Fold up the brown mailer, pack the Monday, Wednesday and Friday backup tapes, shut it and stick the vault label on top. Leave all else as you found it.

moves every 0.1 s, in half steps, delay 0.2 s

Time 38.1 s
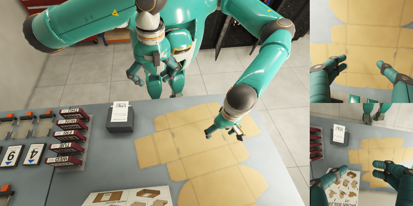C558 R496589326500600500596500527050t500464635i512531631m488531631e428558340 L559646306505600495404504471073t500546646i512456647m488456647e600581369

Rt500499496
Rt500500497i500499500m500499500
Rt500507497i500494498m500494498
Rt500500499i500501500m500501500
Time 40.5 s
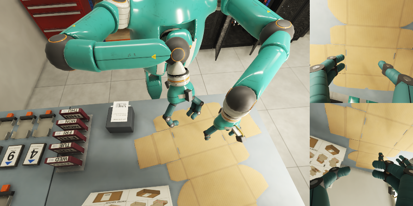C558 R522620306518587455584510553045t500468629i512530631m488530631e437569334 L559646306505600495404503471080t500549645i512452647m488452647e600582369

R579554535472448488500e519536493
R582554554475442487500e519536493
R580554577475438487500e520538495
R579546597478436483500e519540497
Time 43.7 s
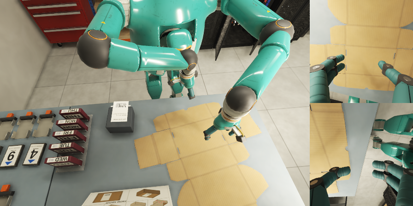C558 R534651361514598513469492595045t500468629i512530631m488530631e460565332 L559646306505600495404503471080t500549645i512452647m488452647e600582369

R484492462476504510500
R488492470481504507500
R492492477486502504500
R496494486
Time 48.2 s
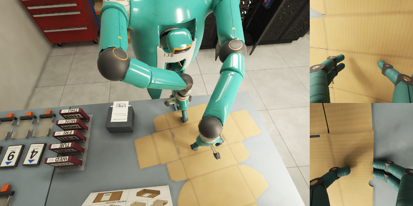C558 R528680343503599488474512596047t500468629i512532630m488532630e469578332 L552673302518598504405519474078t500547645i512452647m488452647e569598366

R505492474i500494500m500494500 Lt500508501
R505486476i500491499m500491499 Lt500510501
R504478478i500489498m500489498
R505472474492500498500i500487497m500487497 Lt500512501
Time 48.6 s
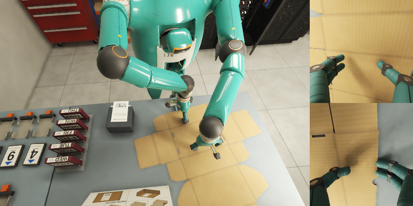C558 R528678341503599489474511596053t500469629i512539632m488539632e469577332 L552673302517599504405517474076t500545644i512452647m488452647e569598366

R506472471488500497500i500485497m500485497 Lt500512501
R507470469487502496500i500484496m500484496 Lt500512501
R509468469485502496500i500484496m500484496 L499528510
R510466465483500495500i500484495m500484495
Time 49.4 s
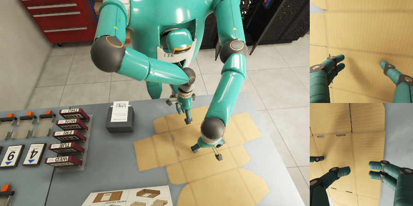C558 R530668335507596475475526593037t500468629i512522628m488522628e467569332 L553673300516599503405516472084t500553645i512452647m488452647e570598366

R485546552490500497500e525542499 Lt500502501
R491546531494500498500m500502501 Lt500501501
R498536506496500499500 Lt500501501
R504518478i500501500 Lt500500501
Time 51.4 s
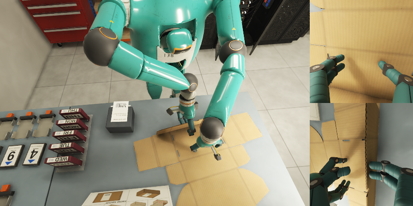C558 R530662316509594466475535590038t500469629i512524628m488524629e464564333 L552673300516599503405516473079t500549645i512452647m488452647e569598366

R498526464494500498500i500503502m500505501 Lt500498502
R502532480i500503501
R502532492i500504501 Lt500498502
R501522496i500505502
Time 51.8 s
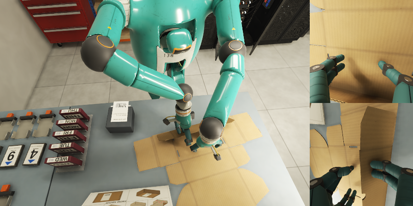C558 R527666307510592462476539589042t500469629i512526630m488529631e461568332 L552673300516599503405516473080t500549645i512452647m488452647e569598366

Ri500507504
R501514496i500508504m500503502
Ri500509504m500504502
Ri500509505
Ri500509505m500505503
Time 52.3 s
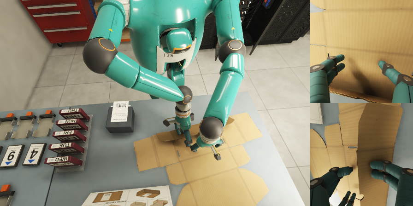C558 R527668307510592462476539589041t500469629i512526628m488528629e462570332 L552673301516599503405516472080t500549645i512452647m488452647e569598366

Ri500508505m500506503 L507526510505502491500t500494500i500503500m500503500
R502516494i500508505m500506503 L517510505504502501500t500489493i500511490m500511490
R500522492i500508505m500505503 L532492497501504513500t500487488i500511489m500511489
R500524492m500505504 L560476488496504520500t500489487i500512485m500512485
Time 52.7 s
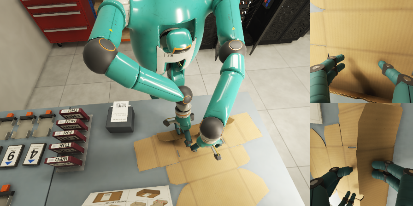C558 R527668307510592462476539589044t500469629i512529629m488529629e462571332 L552673301516599503405516473079t500549645i512453647m488453647e570598366

R502520494i500508505 L580470487494502521500t500491493i500500501m500500501
R502524494i500507505 L596488492497500518500t500491499i500505501m500505501
L606504493498500516500t500502502i500503496m500503496
Ri500507506m500502504 L608516491498500514500t500504500i500503493m500503493
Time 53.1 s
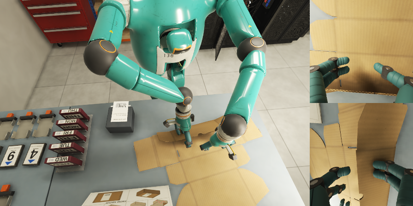C558 R527669307510592462476539589046t500469629i512531630m488532630e462571331 L563669299502600500403502474051t500534633i512466634m488466634e588596367

L604524492499500512500t500503496i500501494m500501494
Ri500507506m500502504 L582532490497500510500t500498495i500500498m500500498
Rm500502504 L559538490498500506500t500493498i500505498m500505498
L531538492t500499499i500501500m500501500
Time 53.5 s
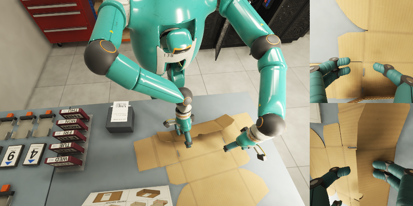C558 R528670307510592463475539589046t500469629i512531630m488532630e462571331 L585670298492600497404491474048t500534633i512469631m488469631e601597371

L510532494t500498500i500503499m500503499
Rm500502503 L501528498t500502500i500498501m500498501
L500526500t500501500
L501518498
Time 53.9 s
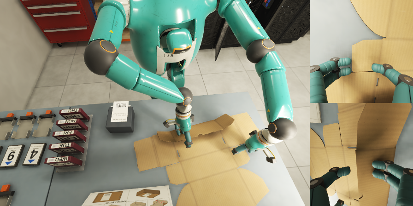C558 R527670307510592463475539589045t500469629i512530630m488531631e462571331 L593677296489599496404488474042t500530630i512471630m488471630e598601371

Li500499500m500499500
Ri500508505
Rm500502503 Lm500498501
Li500498501
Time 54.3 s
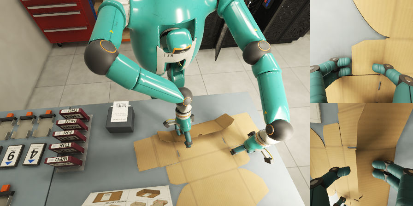C558 R528670307510592462475539589045t500469629i512530631m488531631e462572331 L593679297489599496404488474044t500531630i512470630m488471630e596603370

Ri500509505
hold
Rm500502503 Lm500497502
Li500498501
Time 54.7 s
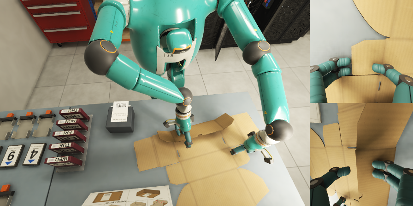C558 R528670307510592462475539589045t500469629i512530631m488531631e462572331 L593679297489599496404489474044t500531630i512470630m488470630e595603370

hold
hold
Ri500510505m500501503 Li500498501
Lm500497502
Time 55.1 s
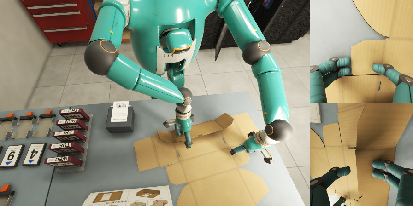C558 R528670306510592462475539589045t500469629i512530631m488531631e462572331 L593679297489599496404489474044t500531630i512470630m488470630e595603370

hold
hold
Li500498502
hold
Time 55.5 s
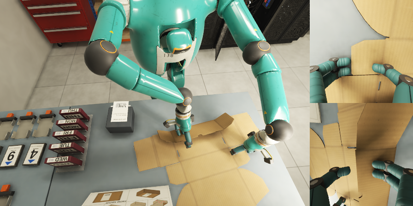C558 R528670306510592462475539589045t500469629i512530631m488531631e462572331 L593679297489599496404489474044t500531630i512470630m488470630e595603370

Li500497502m500496503
Rm500502502
R501520496i500510504 L495508496
R502524494 L487510494
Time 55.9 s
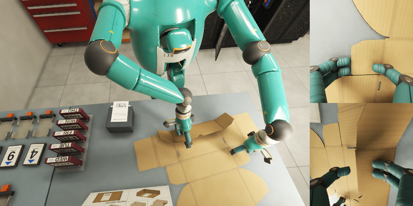C558 R528670306510592462475539589045t500469629i512530631m488530631e462572331 L593679297489599496404489474045t500531630i512470631m488470630e595603370

R500526494 L479510492
R502526494i500511505 L476510491
R502526494 L479504492i500501500m500501501
Re509510498 L483498493501502504500i500504500m500503501
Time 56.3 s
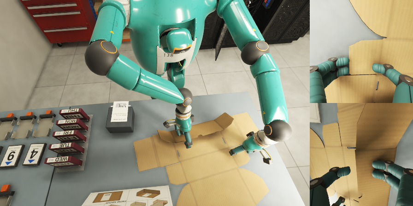C558 R528671306510592462475539589045t500469629i512530630m488530630e462572331 L591679296490599496404489474048t500531630i512467632m488466631e593602370

Rm500503504 L485486494i500507499m500506500
Ri500512506 L483472493i500508498m500507499
Ri500513506m500504504 L477460492498500508500i500510497m500509498
L468458489496500513500i500511497m500510498
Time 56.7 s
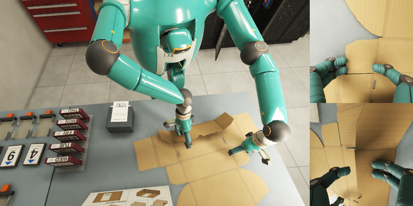C558 R528671306510592463475538589044t500469629i512530629m488530629e463572331 L590678296490599497404489474052t500531630i512462633m488462633e593602369

Ri500513507m500504505 L456460487495502519500i500512496m500512497
Rm500504505 L444466484493502523500i500513496m500513497
Ri500513507 L428482482493502523500i500514496m500514497
R502524494 L419502479490502520500i500513497m500513498
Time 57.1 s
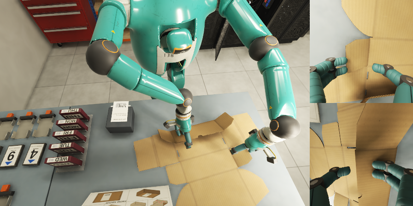C558 R528671306510592462475539589045t500469629i512530629m488530629e463572331 L587668295484598494405483474051t500531630i512463632m488463632e600597371

Rm500504504 L419530479490502512500i500508500
L434550483491500502500i500500503m500500504
L447544483491500493500i500494504m500496504
Rm500505504 L456540486495500488500i500492503m500495504
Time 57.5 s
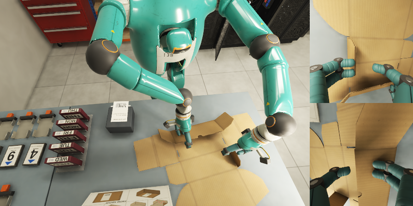C558 R528671306510592463475538589045t500469629i512531630m488530630e463572331 L573665291473596489407471477036t500532629i512479626m488479626e598598370

L466544488498500491500i500492502m500495503
L477542492m500495502
Ri500511506 L491530495m500496501
Lm500495502
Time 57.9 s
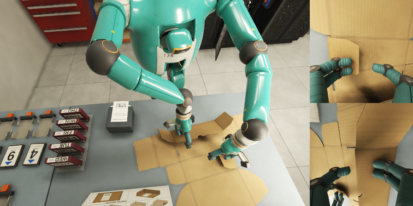C558 R528671306510592463475539589046t500469629i512532631m488531631e463572331 L563674289479597485406476478041t500531630i512472630m488474631e589602368

Lm500495503
Ri500510505 Lm500494504
Lm500494504
Ri500509505m500503503 Li500500501m500493505
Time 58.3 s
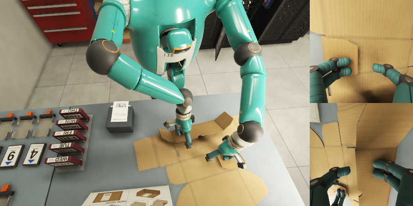C558 R528671306510592463476539589046t500469629i512532631m488531631e463572331 L562676288479597485405476477043t500532630i512470630m488473628e586602368

Lm500492505
hold
Li500500501m500491506
Ri500509505 L499512498m500491506
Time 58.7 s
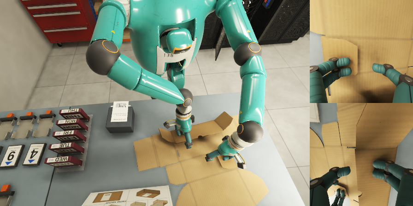C558 R528671306510592463476539589046t500469629i512532631m488531631e463572331 L562676288480597485405477477044t500532630i512469630m488472629e586602368

L506494500504500501500m500490506
R499524496 L516470500506500500500m500490506
Ri500509505 L529440502508500500500
Ri500509505 L540420507510498501500m500497501
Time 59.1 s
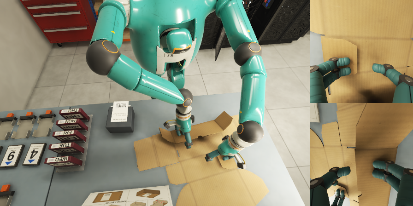C558 R528671306510592463476539589045t500469629i512531631m488530631e463572331 L562675289480597486405477477045t500532630i512469631m488469631e586602368

Rm500504503 L564432522511498497500m500504498
L588452535509500496500m500507496
Ri500508505 L607476549507500496500
R499522496 L609496556504500495500
